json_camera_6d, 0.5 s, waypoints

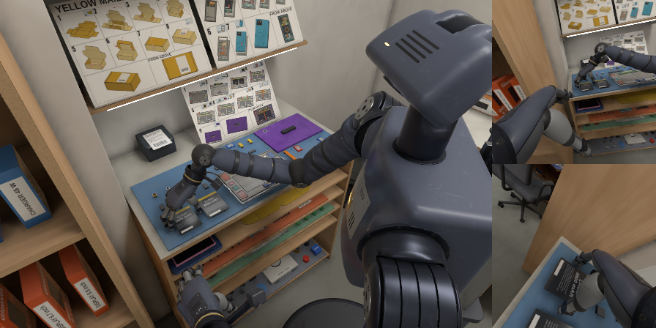R -194 173 1020, 3 76 65, -82 40 -42, 86, tips 15 -4 125, 24 97 126, 7 97 125, -10 40 66, -21 39 60. L -69 276 710, 19 27 94, 72 61 -32, 96, tips 15 12 123, 21 -106 124, 4 -106 125, -13 -107 122, -28 -104 102. Camera 817, -4 -75 -66
{"right": {"position": [-0.194, 0.173, 1.020], "rotation": [0.578, 0.520, -0.629, -0.815, 0.397, -0.422], "gripper": 0.086, "thumb": [0.015, -0.004, 0.125], "index": [0.024, 0.097, 0.126], "middle": [0.007, 0.097, 0.125], "ring": [-0.010, 0.040, 0.066], "little": [-0.021, 0.039, 0.060]}, "left": {"position": [-0.069, 0.276, 0.710], "rotation": [0.664, -0.744, 0.077, 0.723, 0.612, -0.322], "gripper": 0.096, "thumb": [0.015, 0.012, 0.123], "index": [0.021, -0.106, 0.124], "middle": [0.004, -0.106, 0.125], "ring": [-0.013, -0.107, 0.122], "little": [-0.028, -0.104, 0.102]}}

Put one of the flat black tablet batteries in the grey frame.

{"right": {"position": [-0.194, 0.173, 1.020], "rotation": [0.578, 0.521, -0.628, -0.815, 0.397, -0.422], "gripper": 0.059, "thumb": [0.015, 0.006, 0.125], "index": [0.024, 0.091, 0.126], "middle": [0.007, 0.089, 0.125], "ring": [-0.010, 0.040, 0.065], "little": [-0.021, 0.039, 0.059]}, "left": {"position": [-0.069, 0.276, 0.710], "rotation": [0.663, -0.745, 0.078, 0.724, 0.611, -0.321], "gripper": 0.096, "thumb": [0.015, 0.012, 0.123], "index": [0.021, -0.106, 0.124], "middle": [0.004, -0.106, 0.125], "ring": [-0.013, -0.107, 0.122], "little": [-0.028, -0.104, 0.102]}}
